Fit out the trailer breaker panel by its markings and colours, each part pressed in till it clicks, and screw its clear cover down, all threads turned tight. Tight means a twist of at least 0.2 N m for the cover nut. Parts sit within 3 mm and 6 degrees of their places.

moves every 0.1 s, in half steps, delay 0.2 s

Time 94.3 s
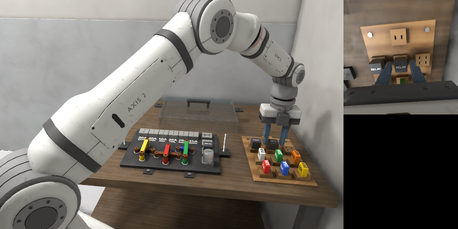C526 R583606418501600500599499489040e513510368

R500502500
R500500500500500500460
hold
hold
hold
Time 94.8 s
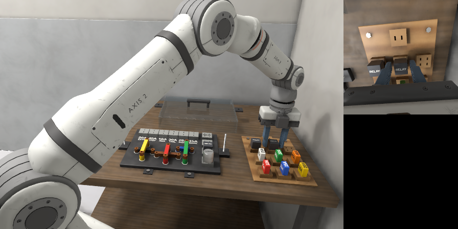C526 R583607418501600500599499489037e513511369

hold
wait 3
R500480500
R500460500503500501500
R496446500
R486450499
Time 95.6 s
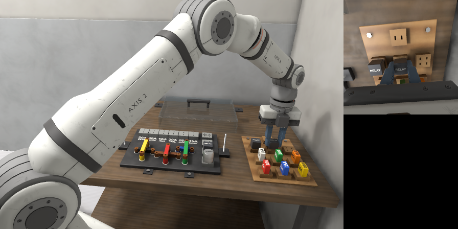C526 R583605418501600500599499489026e513510369

R458464504
R430478507
R406490510
R395498512
R391502512
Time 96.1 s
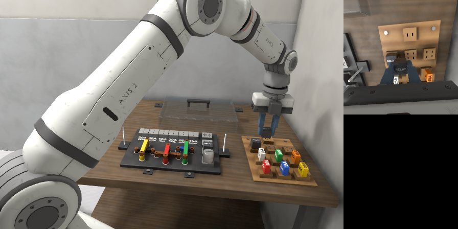C526 R573596419501600501599499489026e507502366

R388504511
R390506510
R392510511
R401512510
R416516508
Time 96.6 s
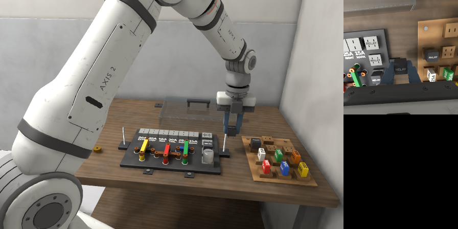C526 R549597422501600501599499489026e492490365

R445516505
R470518504
R489510502
hold
hold
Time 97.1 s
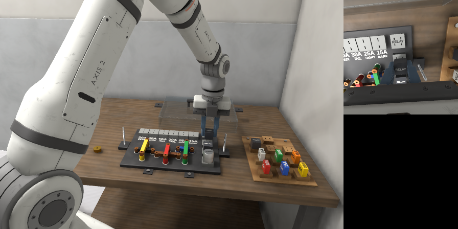C526 R530601424500600501599500488026e483486366

hold
R500500500
R500502500
R497506499
R497510499
R500510500
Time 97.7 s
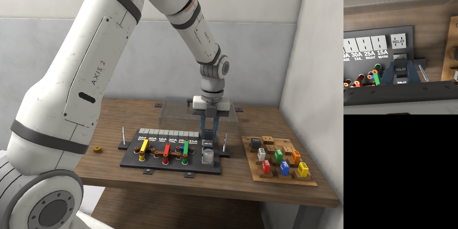C526 R530602424500600501599500488026e483486366

R500510500
R500512500
R500514500
R500514500
R500518500
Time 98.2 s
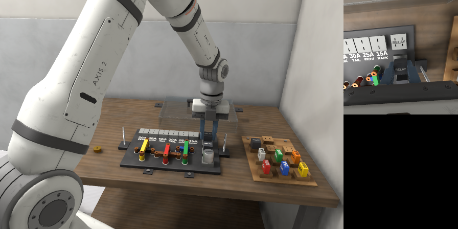C526 R530604424500600501599500489026e484487367

R500522500
R500524500
R500528500
R500532500
R500536500
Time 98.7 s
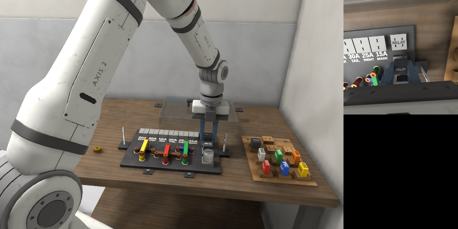C526 R530605424501600502599500489026e485487367

R500538500
R500538500498500501500
R500542500
R501502502
hold
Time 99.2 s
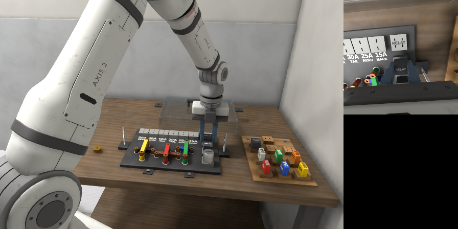C526 R530606424501600501599500489026e485488368

hold
hold
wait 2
R500500500500500500500
hold
hold
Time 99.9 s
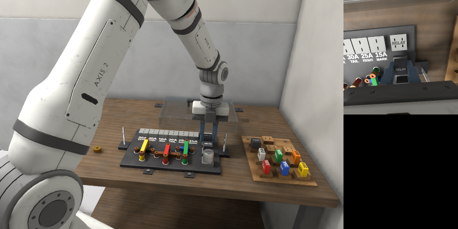C526 R530606424500600500599500489026e485488368

hold
R500500500500500500510
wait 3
R500496500
R500478500
R502462499
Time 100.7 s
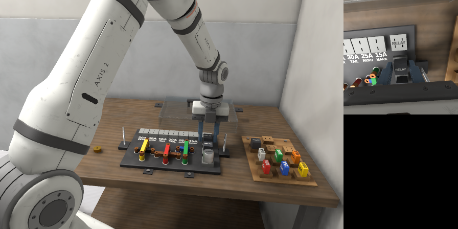C526 R530606424500600500599500489036e485488368

R503460498
R514470496499500498504
R540478497
R569484494
R592492489
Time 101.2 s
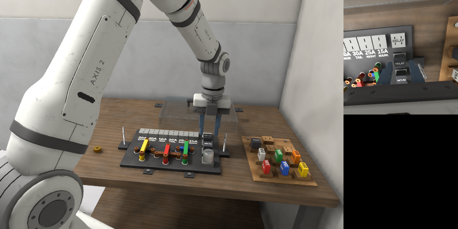C526 R531599423501600500599500489036e483485365

R602498488
R605502488
R603506490
R592510489
R575514493
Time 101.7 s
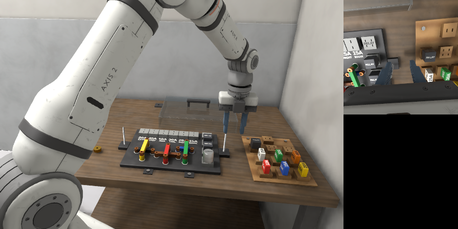C526 R553597421501600500599499489040e494492366

R548516495502500499500
R526514496
R511508498
hold
hold
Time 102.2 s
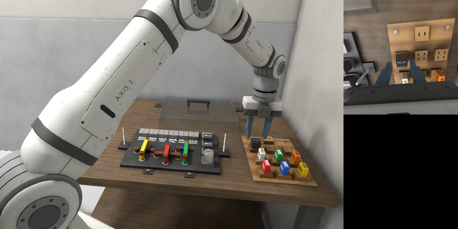C526 R569600420501600501599499489040e504500367

hold
hold
R498502501
R498510501
R498520501498502501500
R500528500
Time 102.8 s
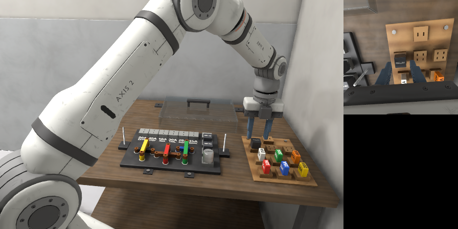C526 R570601420501600501599499489040e504500367

R500528500
R499522498
R499514498
R500506500
hold
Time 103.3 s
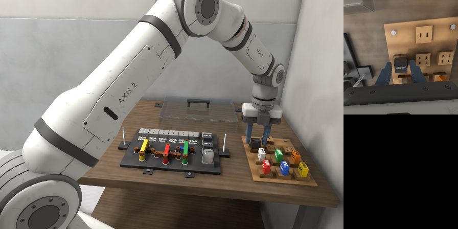C526 R569606420500600500599499488040e506503369

R500498500500500500460
hold
hold
R500500500
hold
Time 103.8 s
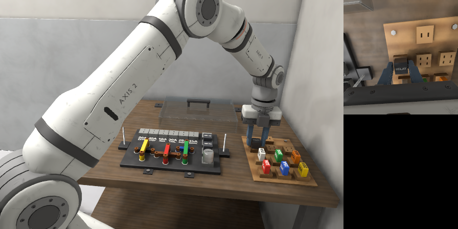C526 R569607420500600500599500488029e506503369

hold
R500480500
R497462502503500501500
R477456509
R453466519
R424476534
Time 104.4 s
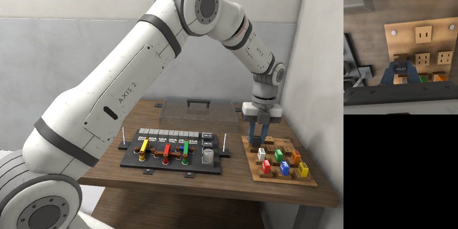C526 R569604420500600500599500488026e505501368

R404484541
R391492544
R392496546
R402502542
R414508535
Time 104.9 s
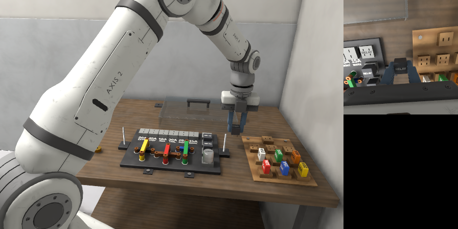C526 R550598428501600501599500488026e494494369

R440514524500498500500
R466516513
R487512505
hold
hold
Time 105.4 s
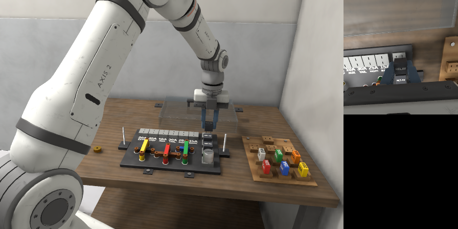C526 R532600436501600501599499489026e485491373

hold
R502500499
R500504500
R500508500
R500510500
R500510500
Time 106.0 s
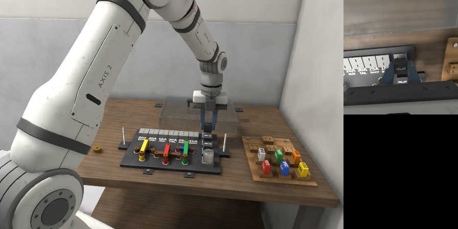C526 R531602436500600501599500489026e485491373

R500510500
R500512500
R500514500
R500516500
R500520500
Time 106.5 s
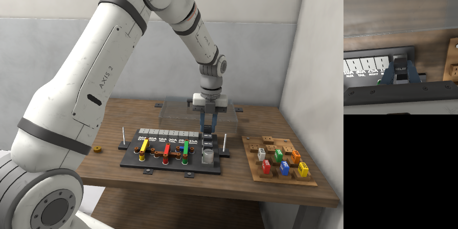C526 R531604436501600501599499489026e486492374

R500522500
R500526500
R500530500
R500534500
R500538500
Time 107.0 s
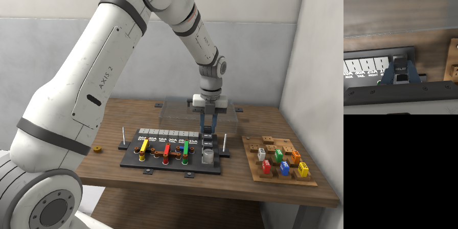C526 R531605436501600501599499489026e486493374

R500542500
R500540500
R500542500
R501504502
hold
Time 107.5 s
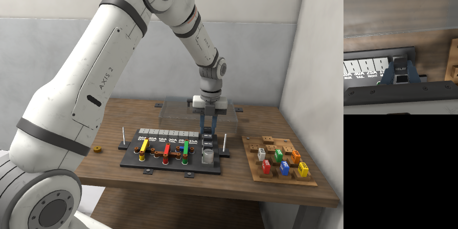C526 R531606436501600501599499489026e487493375

hold
hold
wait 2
R500500500500500500500
hold
hold
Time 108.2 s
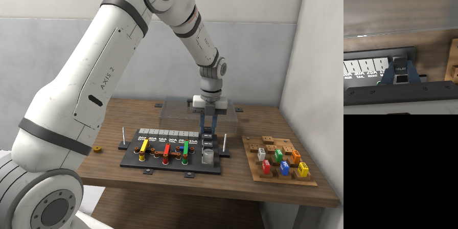C526 R531606436500600501599500489026e486493375

hold
R500500500500500500510
hold
hold
hold
R500496500
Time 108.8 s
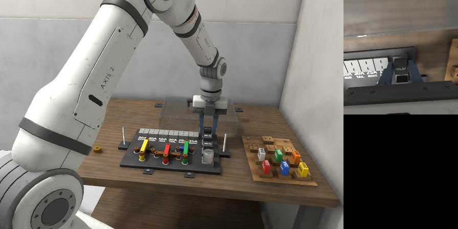C526 R531606436500600501599500489036e486493375

R500480500
R501464497
R504460495
R511464487
R533466466
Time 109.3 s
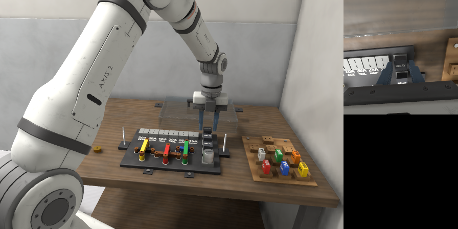C526 R532601436500600501599500489036e485492373

R555468444500500500491
R572472426
R577480419
R581488417
R581494417
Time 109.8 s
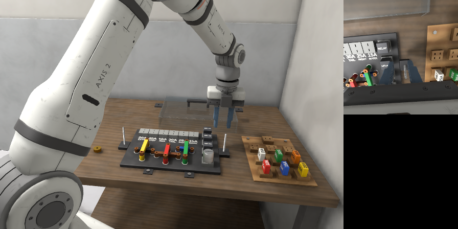C526 R543594424500600501599500489028e487488366

R581500417
R581506417
R582510416
R580516420
R572524426
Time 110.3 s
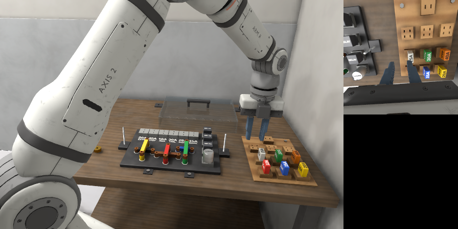C526 R564593403500600501599500489027e496488357

R561528438
R542528456
R523522477
R509512492
hold
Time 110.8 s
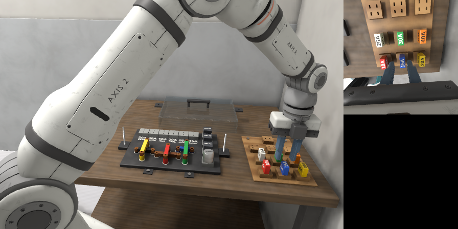C526 R579599388500600501599500489027e506493351

hold
hold
R497510499
R497522499
R499532498
R500530500
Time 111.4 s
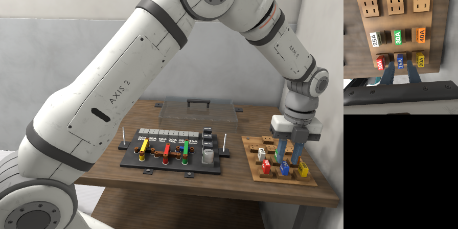C526 R579601387501600500599499489027e508494351

R500524500
R500514500
hold
hold
R500500500500502500472
